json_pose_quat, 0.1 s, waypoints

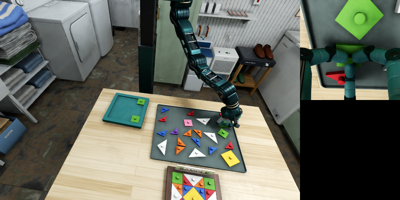R 414 -520 12, 0 0 -100, -89 45 0, 9, tips 0 -13 135, 11 6 136, -11 6 136. Base. Camera 39 -1081 732, -8 68 -73, 99 15 4
{"arm": {"position": [0.414, -0.520, 0.012], "rotation": [0.001, -0.525, 0.851, 0.001], "gripper": 0.009, "thumb": [0.000, -0.013, 0.135], "index": [0.011, 0.006, 0.136], "middle": [-0.011, 0.006, 0.136]}, "base": [0.000, 0.000, 0.000]}

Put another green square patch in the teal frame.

{"arm": {"position": [0.414, -0.520, 0.027], "rotation": [0.002, -0.524, 0.852, 0.002], "gripper": 0.000, "thumb": [0.000, 0.000, 0.126], "index": [-0.007, -0.004, 0.120], "middle": [0.007, -0.005, 0.120]}}
